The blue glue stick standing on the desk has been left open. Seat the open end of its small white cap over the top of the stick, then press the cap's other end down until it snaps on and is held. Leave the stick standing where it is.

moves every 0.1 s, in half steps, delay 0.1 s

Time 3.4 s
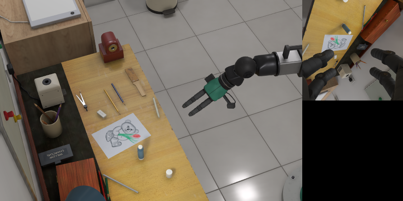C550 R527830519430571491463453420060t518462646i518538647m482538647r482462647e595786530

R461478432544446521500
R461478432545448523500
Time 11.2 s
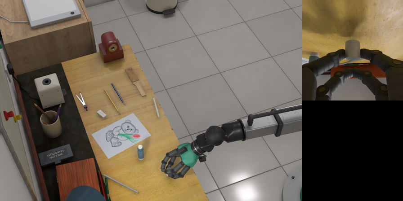C550 R504894495428567483523500403018t518484646i518517646m482505645r482495645e573853511

R500446500e504456502
R500450500e502458502
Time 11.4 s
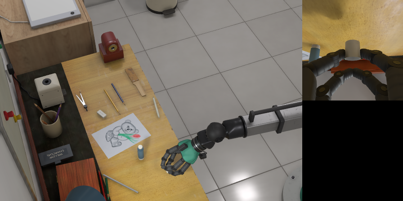C550 R504888495427566482523500403018t518484646i518517646m482505645r482495645e573848511

R500450500e502458500
R500456500e500458500
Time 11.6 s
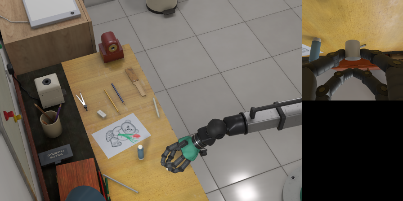C550 R504883495426565482523500403018t518484646i518517646m482505645r482495645e573843511

R500470500e496462498
R500486500
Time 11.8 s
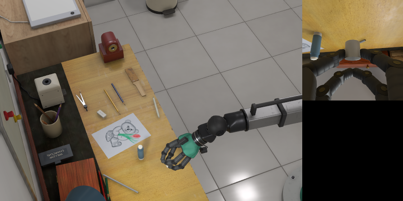C550 R504880495427566483523500403018t518484646i518517646m482505645r482495645e573838511

hold
hold
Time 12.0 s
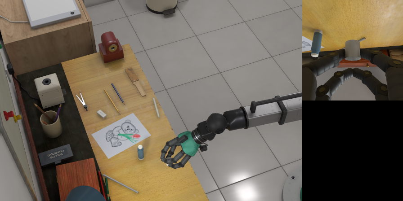C550 R504877495428567483523500403018t518484646i518517646m482505645r482495645e573836511

hold
R498500500
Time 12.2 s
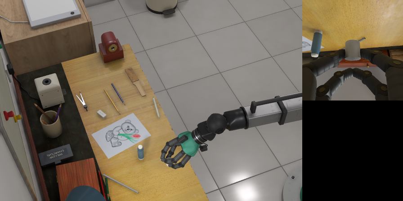C550 R504877495428567483523500403018t518484646i518517646m482505645r482495645e573836511

R489500509
R476498519500502500500
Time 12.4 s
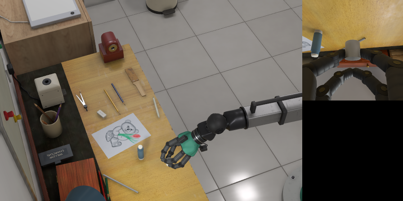C550 R504877495428567483523500403018t518484646i518517646m482505645r482495645e573836511

R452498537500506500500
R429500554500508500500
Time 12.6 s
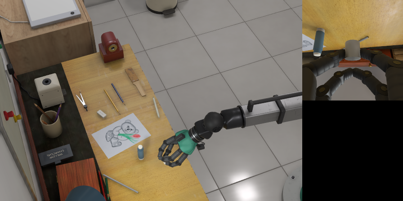C550 R500877498427567484522500402018t518484646i518517646m482505645r482495645e570836513

R420500561500510500500
R424500558500510500500
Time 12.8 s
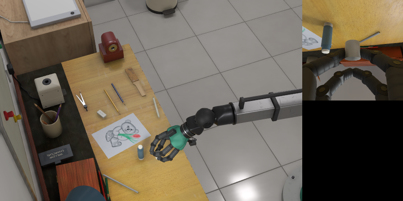C550 R491877504427567486519500402018t518484646i518517646m482505645r482495645e563836516

R433500551500508500500
R444500544500506500500
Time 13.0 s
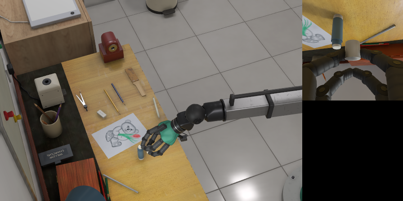C550 R483877511426567488515500401018t518484646i518517646m482505645r482495645e555836521

R463498528500504500500
R480498516500504500500
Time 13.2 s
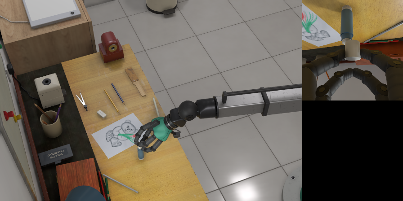C550 R478877515426567490513500401018t518484646i518517646m482505645r482495645e549836524

R491498509
hold
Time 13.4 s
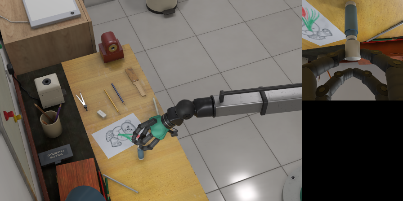C550 R476877516426567490512500401018t518484646i518517646m482505645r482495645e546836525

hold
hold
hold
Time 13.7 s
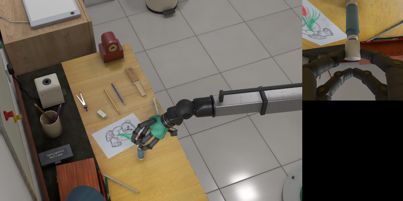C550 R476877517426567491512500401018t518484646i518517646m482505645r482495645e546836525

R500500498
hold
hold
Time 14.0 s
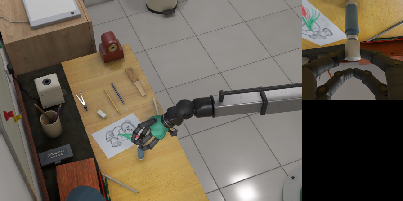C550 R476877516426567491512500401018t518484646i518517646m482505645r482495645e546836525

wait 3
R500502500
R500506500
R500508500
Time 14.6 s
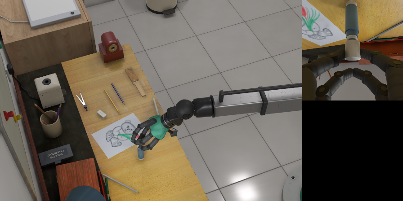C550 R476877516426567491512500401018t518484646i518517646m482505645r482495645e546836525

R500508500
R500506500
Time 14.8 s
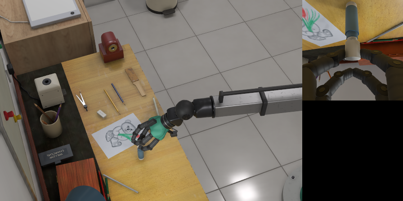C550 R476878516426567491512500401018t518484646i518517646m482505645r482495645e546837525

R500508500
R500510500
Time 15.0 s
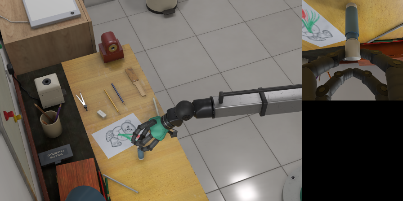C550 R476879516426567491512500401018t518484646i518517646m482505645r482495645e546838525

R500510500
R500508500
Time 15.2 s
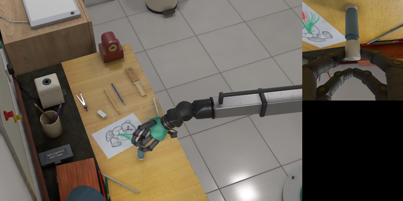C550 R476880516426567491512500401018t518484646i518517646m482505645r482495645e546839525

R500508500
R500508500
